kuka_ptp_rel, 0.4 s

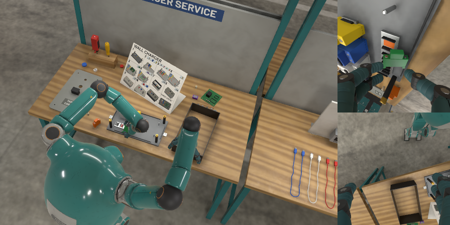R joints 25 146 4 105 -31 93 109, 285 -338 415, 0 0 -100, 0 100 0, 126, tips 0 -75 146, 12 74 147, -12 74 147. L joints 109 25 -105 97 -89 94 -62, 411 101 62, 13 59 -80, -87 -32 -38, 35, tips 0 27 145, 12 -26 146, -12 -25 146. Torso joints 480. Base. Camera -414 -576 1737, 52 26 -81, 54 -84 8

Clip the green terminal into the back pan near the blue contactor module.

L: PTP_REL {A1 -0.21, A2 -0.60, A3 -0.65, A4 1.57, A5 -1.42, A6 -0.38, A7 3.11}
L: GRIP(36.1)
